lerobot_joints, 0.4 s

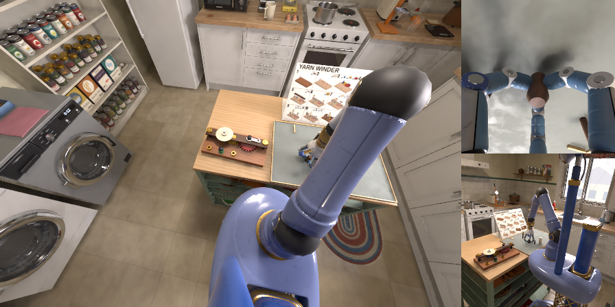R joints 14 31 -11 119 12 30 -34, 426 -157 24, 0 0 -100, 100 0 0, 16, tips 0 -16 131, 14 8 131, -14 8 132. Torso joints 586. Base. Camera 6 162 713, 49 9 -87, 18 -98 0
{"j1.pos": 13.5, "j2.pos": 31.1, "j3.pos": -11.5, "j4.pos": 119.2, "j5.pos": 11.9, "j6.pos": 30.4, "j7.pos": -33.6, "grip.pos": 11, "thumb_x.pos": 0.0, "thumb_y.pos": -16.3, "thumb_z.pos": 131.2, "index_x.pos": 14.4, "index_y.pos": 7.7, "index_z.pos": 131.1, "middle_x.pos": -13.6, "middle_y.pos": 7.7, "middle_z.pos": 131.7, "t1.pos": 585.6, "forward.pos": 0.0, "left.pos": 0.0, "turn_left.pos": 0.0}

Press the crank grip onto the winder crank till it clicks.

{"j1.pos": 5.1, "j2.pos": 22.5, "j3.pos": -9.6, "j4.pos": 121.0, "j5.pos": 6.0, "j6.pos": 36.9, "j7.pos": -32.8, "grip.pos": 1, "thumb_x.pos": 0.0, "thumb_y.pos": -1.2, "thumb_z.pos": 120.7, "index_x.pos": -6.3, "index_y.pos": -3.9, "index_z.pos": 113.0, "middle_x.pos": 7.7, "middle_y.pos": -4.5, "middle_z.pos": 112.4, "t1.pos": 585.7, "forward.pos": 0.0, "left.pos": 0.1, "turn_left.pos": 0.0}
